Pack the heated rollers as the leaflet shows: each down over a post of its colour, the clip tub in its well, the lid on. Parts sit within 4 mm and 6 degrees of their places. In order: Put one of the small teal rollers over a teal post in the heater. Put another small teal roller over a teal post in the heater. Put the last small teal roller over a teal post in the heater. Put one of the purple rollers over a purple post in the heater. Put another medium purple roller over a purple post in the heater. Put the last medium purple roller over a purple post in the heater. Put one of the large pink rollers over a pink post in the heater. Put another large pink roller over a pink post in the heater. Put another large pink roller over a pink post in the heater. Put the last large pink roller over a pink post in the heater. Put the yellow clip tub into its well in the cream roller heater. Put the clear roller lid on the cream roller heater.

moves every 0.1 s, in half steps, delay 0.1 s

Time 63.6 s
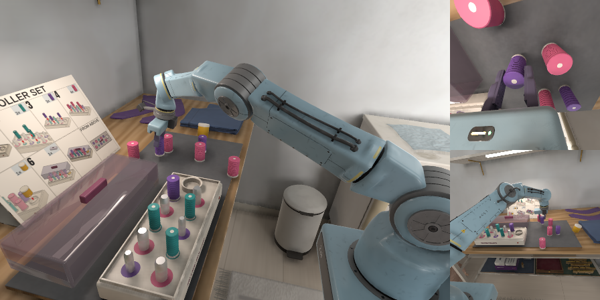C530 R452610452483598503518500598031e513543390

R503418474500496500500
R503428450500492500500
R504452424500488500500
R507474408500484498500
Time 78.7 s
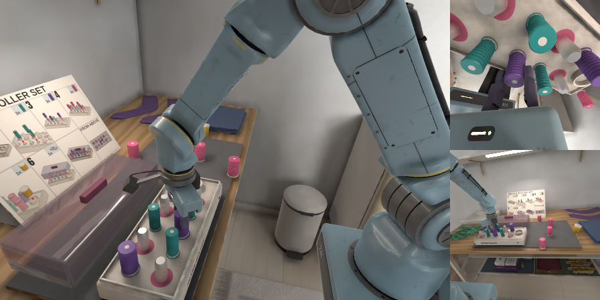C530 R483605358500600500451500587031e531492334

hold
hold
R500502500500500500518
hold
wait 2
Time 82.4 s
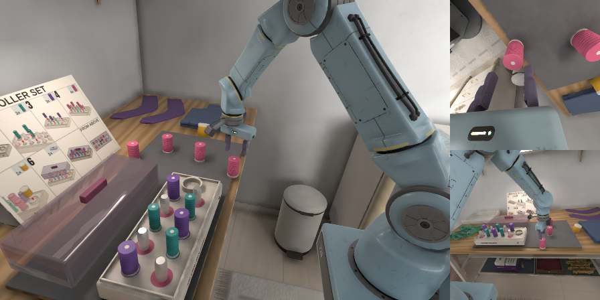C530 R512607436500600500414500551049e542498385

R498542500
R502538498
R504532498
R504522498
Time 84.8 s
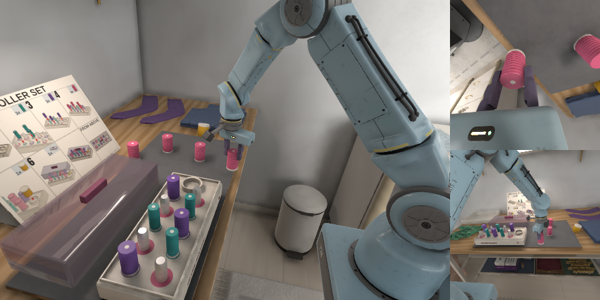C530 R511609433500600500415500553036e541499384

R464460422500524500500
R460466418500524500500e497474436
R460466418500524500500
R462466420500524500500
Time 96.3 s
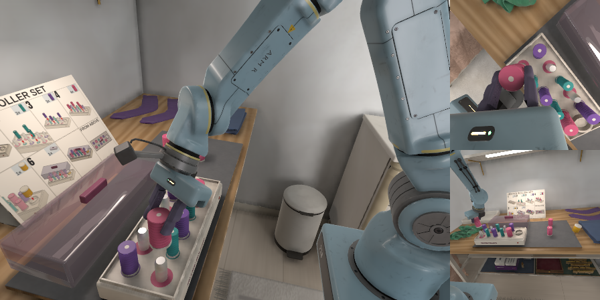C530 R475585331462582457425500566037e549482354

R502518500e489510511
Re496504502
hold
hold
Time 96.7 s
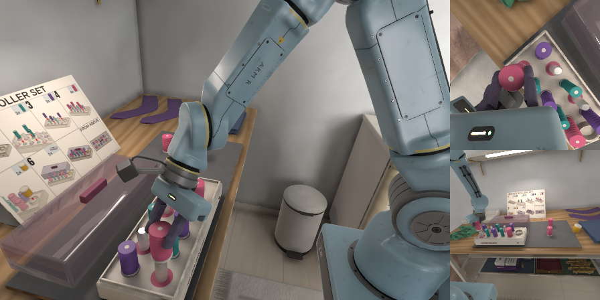C530 R475590330463582456424500565037e546484357

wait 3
R498508498
R496518496
R496522496500500498500
R498522498
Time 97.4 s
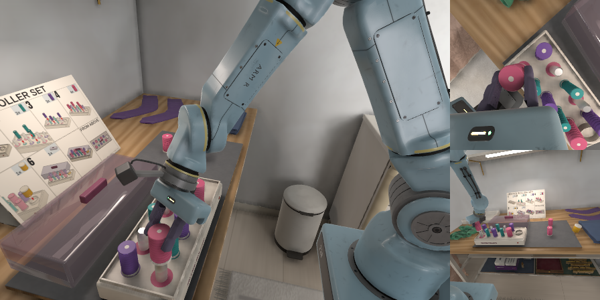C530 R475591330463582457424500565037e545485357

R500532500
R500540502
R500542500
R500538500
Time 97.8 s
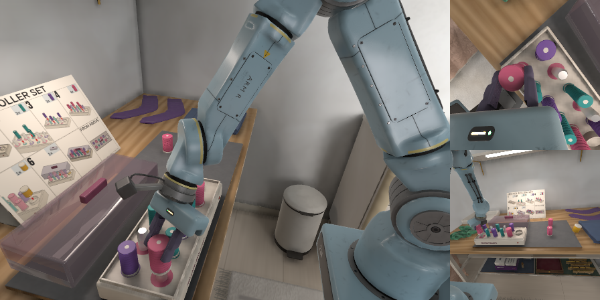C530 R475598329463582456424501565037e540489361

R500530500
R500520500
R500510500
hold
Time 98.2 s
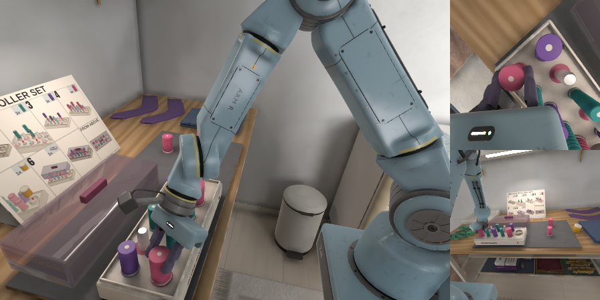C530 R475605329463582456424501565037e536494368

hold
R500502500500500500518
hold
hold
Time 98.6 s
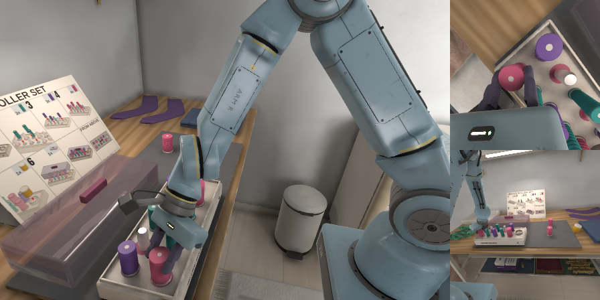C530 R475605329463582457424500565039e536495368

hold
hold
hold
R498476502
R494450506
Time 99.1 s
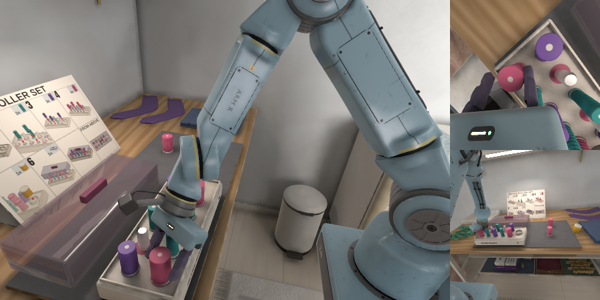C530 R475605329463582456424501565055e535495368

R496430508500502500500
R495426520500504500500
R493446552502512498500
R488474585502522498500
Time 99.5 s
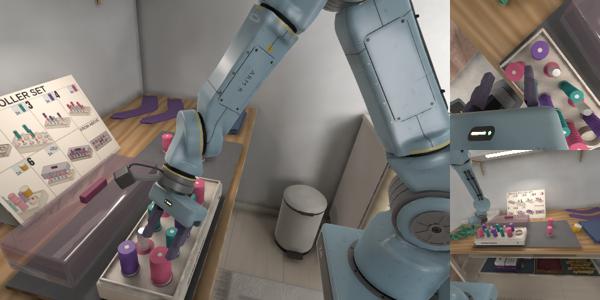C530 R473592332462582457425501566055e544486358

R483498603502526498500
R485508607502526498500
R483512605502526498500
R485512607504528496500
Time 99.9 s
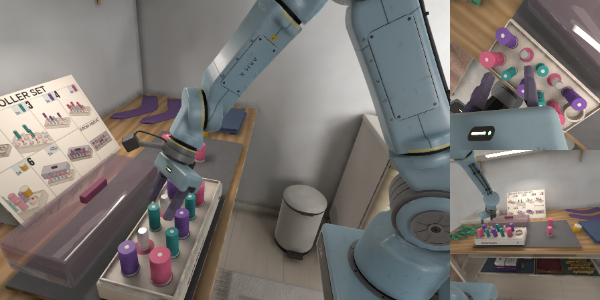C530 R471589353457583465438501578055e546485360

R485514607504526496500
R485512605502526498500
R485512609502528498500
R485512607502528498500
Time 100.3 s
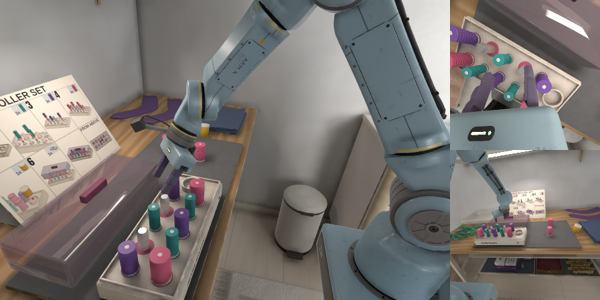C530 R467592376453585476455501589055e543489366

R485512607502526496500e482526533
R485512607502526496500
R485512605502528496500
R485512607502528498500
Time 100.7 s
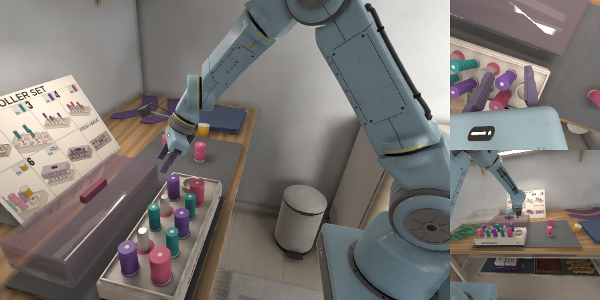C530 R465594397452586485472501596055e539494373

R487512609502526498500
R487510607500526496500
R485510605500528496500
R487512607502528496500
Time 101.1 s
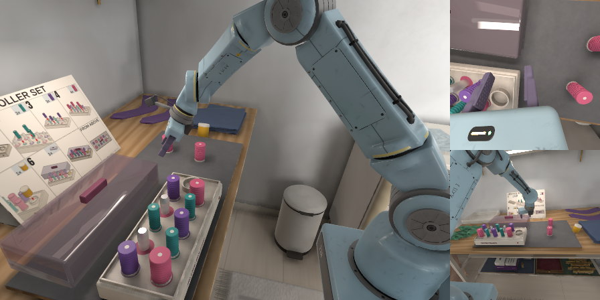C530 R461597423453588497494501600055e532503379

R487512609502526496500
R487512607500526498500
R487512607500528498500
R487512607500528496500
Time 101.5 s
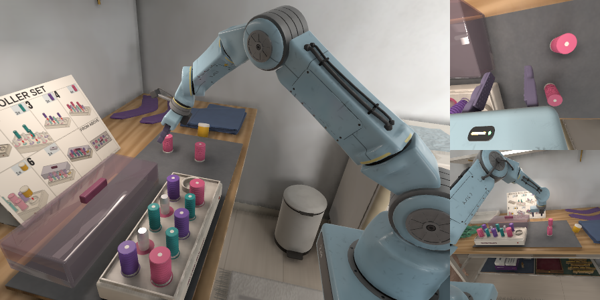C530 R459599444455589505512501599055e525516386

R487514597500524496500
R490516583500520498500
R495520550502512500500
R497524522502506500500
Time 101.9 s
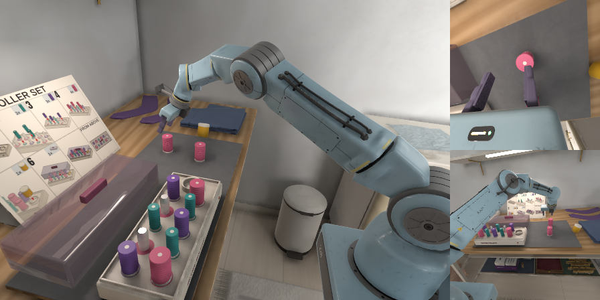C530 R456603468460591513533501595055e521534396

R498516506
hold
hold
hold
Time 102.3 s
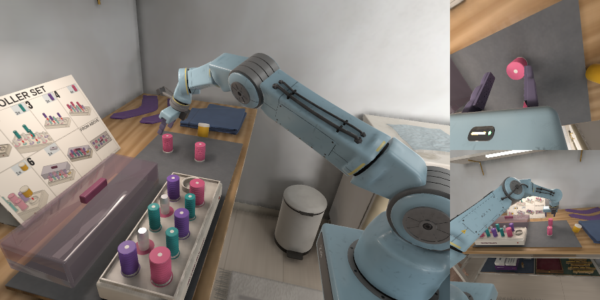C530 R456607471461591515535500594055e521538398

hold
R502516500
R504534500
R502542500
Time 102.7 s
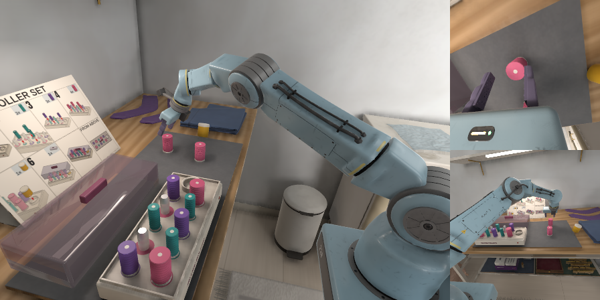C530 R456609470461591515535500594055e520538398

R500540500
R498532498
R498522496
R500510496
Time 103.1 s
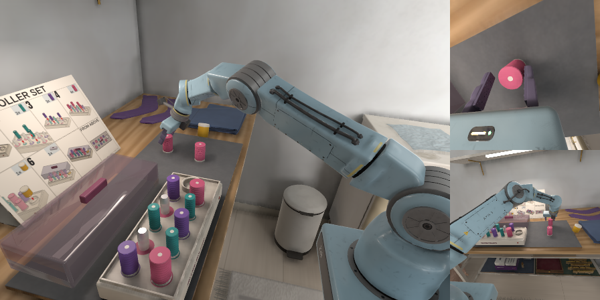C530 R456616470461591515535500594055e520542399

hold
R500500500
hold
R500500500500500502460
R500500500500500502460
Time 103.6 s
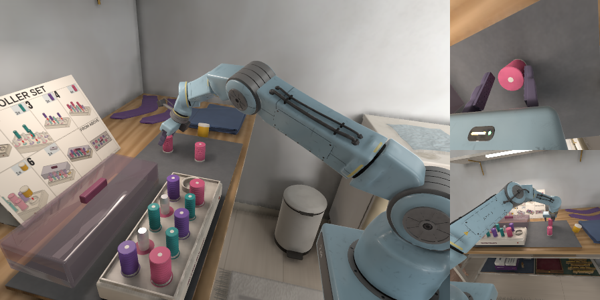C530 R456617470461591515535500594055e519543399

R500500500500500500460
R500500500500500500460
R500500500500500500490
R500500500500500500490
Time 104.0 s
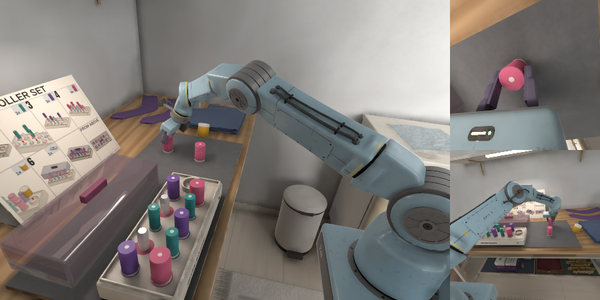C530 R456617470460590515535500594037e520542399

R500500500500500500490
hold
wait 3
R500474500
R500446500
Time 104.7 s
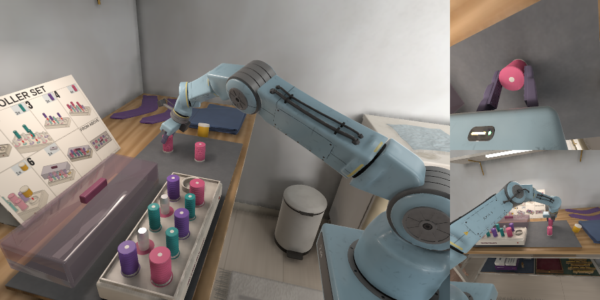C530 R456617470460590515535500594036e520542399

R500424492
R501422480498496498500
R502428454500488500500
R504448428500482500500
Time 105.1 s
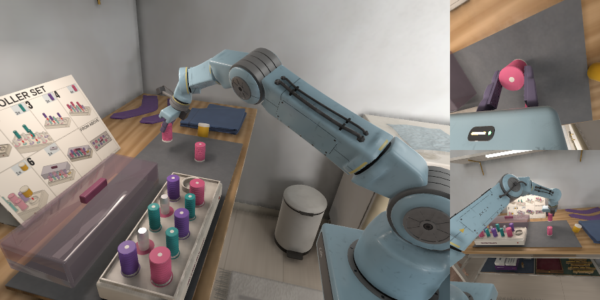C530 R456603468460591514534500594036e521534396

R503468406500478500500
R503482398500474498500
R505486394498474498500
R505486394498474500500
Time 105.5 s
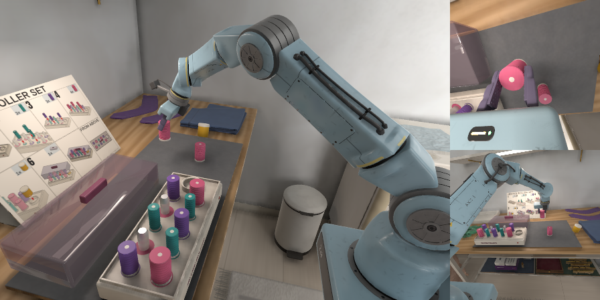C530 R457595452458590509521500598036e523517384

R505488396500474500500
R505488394500474500500e524450461
R505488396500474498500e524454463
R507486398500474498500
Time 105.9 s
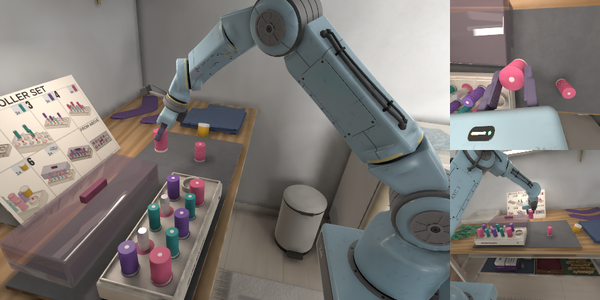C530 R458592426457590499499500600036e528504374

R505488396498474500500
R505488396498474500500
R507486398500476500500
R507486396500474500500
